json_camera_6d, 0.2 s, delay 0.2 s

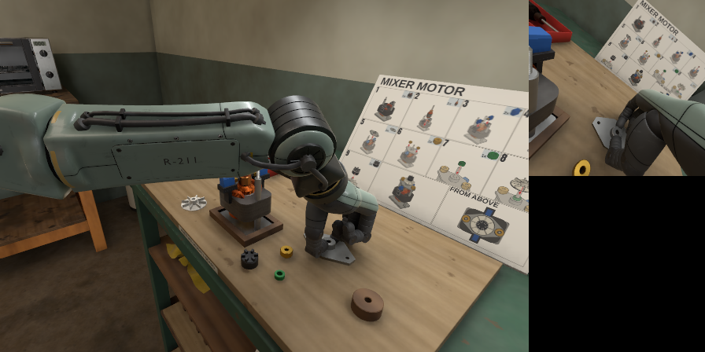R 115 124 505, -2 90 44, 77 -26 58, 7, tips 23 37 128, 24 73 130, 8 52 86, -13 48 77. Camera 350, 2 -90 -43
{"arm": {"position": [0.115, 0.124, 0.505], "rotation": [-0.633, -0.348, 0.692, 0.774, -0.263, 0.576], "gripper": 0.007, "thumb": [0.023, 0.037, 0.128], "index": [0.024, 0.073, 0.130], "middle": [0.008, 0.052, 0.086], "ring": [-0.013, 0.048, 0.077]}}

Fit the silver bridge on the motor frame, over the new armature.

{"arm": {"position": [0.112, 0.098, 0.494], "rotation": [-0.633, -0.348, 0.692, 0.774, -0.263, 0.575], "gripper": 0.000, "thumb": [0.023, 0.046, 0.124], "index": [0.026, 0.064, 0.126], "middle": [0.008, 0.052, 0.080], "ring": [-0.013, 0.049, 0.072]}}
